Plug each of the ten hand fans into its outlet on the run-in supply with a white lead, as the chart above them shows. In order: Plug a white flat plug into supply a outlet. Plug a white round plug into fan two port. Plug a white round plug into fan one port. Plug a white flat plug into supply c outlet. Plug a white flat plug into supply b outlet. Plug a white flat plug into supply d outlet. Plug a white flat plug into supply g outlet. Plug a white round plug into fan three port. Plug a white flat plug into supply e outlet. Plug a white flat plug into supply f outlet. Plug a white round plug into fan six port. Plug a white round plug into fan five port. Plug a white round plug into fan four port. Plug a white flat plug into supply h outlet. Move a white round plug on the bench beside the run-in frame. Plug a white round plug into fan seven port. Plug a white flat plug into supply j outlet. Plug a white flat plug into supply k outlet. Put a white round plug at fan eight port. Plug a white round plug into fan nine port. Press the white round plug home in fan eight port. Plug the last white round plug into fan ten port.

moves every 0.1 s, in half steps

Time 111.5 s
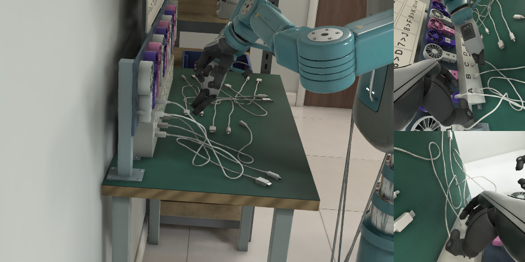C523 R509634603447584506491501400015t518526606i517568608m507543573e564547669 L512604563464592482546500411015t517474606i517432608m506456574e559562481

R572492565499516494500e551496577
R571490567499518494500m500500501e555492574
R573490569499518494500
R573492569499518494500
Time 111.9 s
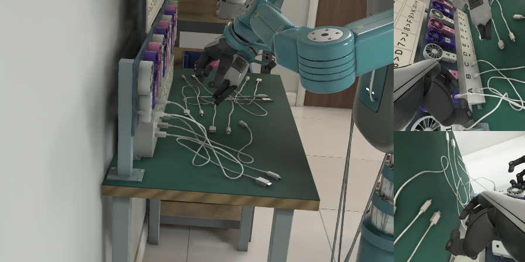C523 R525632617451587512478501402015t518526606i517568608m507543574e576546686 L512604563464592482546500411015t517474606i517432608m506456574e559562481

R573492569497518495500
R571490567497518495500e590508565
R570490564499516494500e598514558
R570492564499516494500e603510551
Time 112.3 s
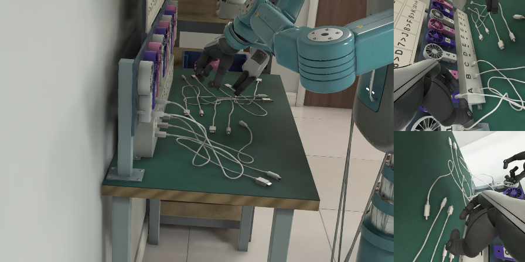C523 R540630632456589516466500406015t518526606i517568608m507543574e595548700 L512604563464592482546500411015t517474606i517432608m506456574e559562481

R569492566497518495500e607504542
R571490567497518495500e617498536
R573490567497518493500e617492526
R573492569497518493500
